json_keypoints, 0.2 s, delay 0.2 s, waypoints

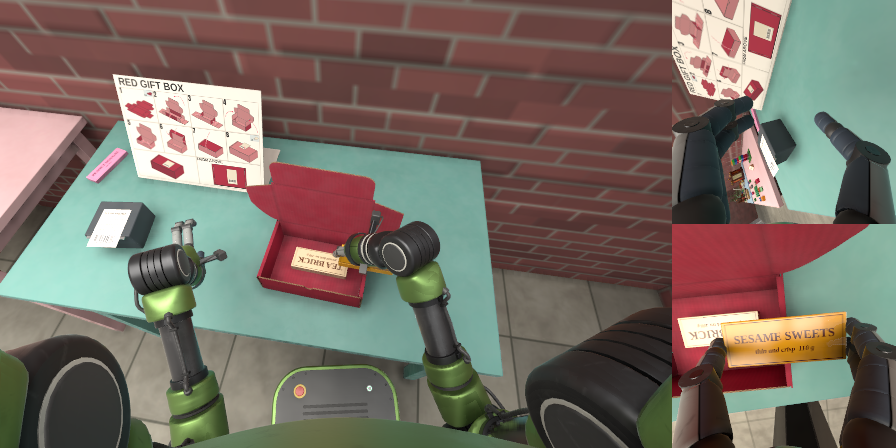R 393 -86 122, 27 -11 -96, -25 -97 4, 126, tips 0 -73 146, 12 71 147, -12 71 146. L 456 328 123, 82 23 -53, -51 -13 -85, 68, tips 0 43 146, 12 -42 147, -12 -41 147. Base. Camera 98 -3 796, 50 -2 -86, -4 -100 0
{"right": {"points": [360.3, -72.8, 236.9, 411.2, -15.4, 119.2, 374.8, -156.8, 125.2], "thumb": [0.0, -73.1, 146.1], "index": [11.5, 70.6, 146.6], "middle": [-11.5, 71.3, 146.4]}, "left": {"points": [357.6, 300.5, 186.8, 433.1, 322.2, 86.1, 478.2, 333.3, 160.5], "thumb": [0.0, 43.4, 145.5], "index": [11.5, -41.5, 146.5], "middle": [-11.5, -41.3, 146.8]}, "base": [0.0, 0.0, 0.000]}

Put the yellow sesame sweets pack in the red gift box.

{"right": {"points": [390.3, 28.2, 233.6, 436.4, 77.4, 114.2, 404.3, -51.0, 122.5], "thumb": [0.0, -62.9, 149.4], "index": [11.5, 60.2, 149.5], "middle": [-11.5, 62.0, 149.7]}, "left": {"points": [357.8, 300.4, 187.0, 433.1, 321.9, 86.0, 478.5, 333.1, 160.6], "thumb": [0.0, 43.2, 145.5], "index": [11.5, -41.7, 146.5], "middle": [-11.5, -41.0, 146.8]}, "base": [0.1, 0.3, 0.000]}
